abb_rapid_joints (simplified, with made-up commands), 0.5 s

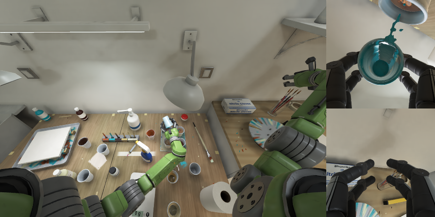R joints 50 36 65 19 46 -77 55, 626 -703 518, 79 -36 -50, -10 -88 47, 22, tips 18 -19 146, 18 19 146, -18 19 146, -18 -19 146. L joints -48 -6 31 60 -63 -71 43, 577 -37 171, 96 21 -17, -26 90 -36, 47, tips 19 32 146, 18 -31 146, -18 -29 146, -18 30 146. Torso joints 753. Base. Head 0 48. Camera 112 -3 848, 67 0 -74, 0 -100 0
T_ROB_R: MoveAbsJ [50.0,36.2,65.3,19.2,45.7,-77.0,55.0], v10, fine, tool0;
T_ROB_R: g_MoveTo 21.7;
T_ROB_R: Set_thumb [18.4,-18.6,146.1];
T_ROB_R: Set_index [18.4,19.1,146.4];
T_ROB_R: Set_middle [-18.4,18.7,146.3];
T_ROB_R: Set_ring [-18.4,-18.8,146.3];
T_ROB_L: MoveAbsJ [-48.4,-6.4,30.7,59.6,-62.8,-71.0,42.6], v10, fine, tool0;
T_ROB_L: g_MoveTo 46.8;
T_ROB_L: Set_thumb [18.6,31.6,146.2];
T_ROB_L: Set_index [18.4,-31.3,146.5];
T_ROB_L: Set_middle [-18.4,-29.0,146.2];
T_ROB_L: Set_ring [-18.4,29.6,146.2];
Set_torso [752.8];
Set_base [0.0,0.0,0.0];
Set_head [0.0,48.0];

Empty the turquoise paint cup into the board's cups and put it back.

T_ROB_R: g_MoveTo 21.5;
T_ROB_R: Set_thumb [18.4,-18.4,146.0];
T_ROB_R: Set_index [18.4,18.6,146.1];
T_ROB_R: Set_middle [-18.4,19.1,146.3];
T_ROB_R: Set_ring [-18.4,-18.9,146.3];
T_ROB_L: MoveAbsJ [-48.7,-5.7,29.6,59.0,-65.1,-71.4,44.6], v10, fine, tool0;
T_ROB_L: g_MoveTo 32.1;
T_ROB_L: Set_thumb [18.6,29.6,146.0];
T_ROB_L: Set_index [18.4,-25.2,145.6];
T_ROB_L: Set_middle [-18.4,-24.3,145.1];
T_ROB_L: Set_ring [-18.4,25.6,145.6];
Set_base [-0.1,-0.1,0.0];
